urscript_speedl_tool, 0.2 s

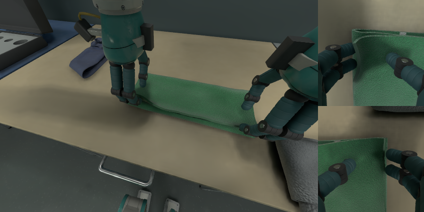R 180 179 107, 1 100 0, -30 0 -95, 38, tips 0 -29 145, 12 27 147, -12 26 146. L -50 183 182, -1 100 0, 29 0 96, 38, tips 0 29 146, 12 -26 147, -12 -26 146. Base. Head 15 54. Camera 372, 0 81 59, 100 0 0

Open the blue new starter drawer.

speedl(in_tool([0.000, 0.015, 0.000, 0.00, 0.00, 0.00]), a=5) # right
rq_move(176) # right
set_thumb([0.000, 0.000, 0.000]) # right
set_index([0.000, 0.000, 0.000]) # right
set_middle([0.000, 0.000, 0.000]) # right
speedl(in_tool([-0.001, -0.019, 0.000, 0.00, 0.00, 0.00]), a=5) # left
rq_move(177) # left
set_thumb([0.000, 0.000, 0.000]) # left
set_index([0.000, 0.000, 0.000]) # left
set_middle([0.000, 0.000, 0.000]) # left
set_base([0.000, 0.000, 0.00])
set_head([0.00, 0.00])
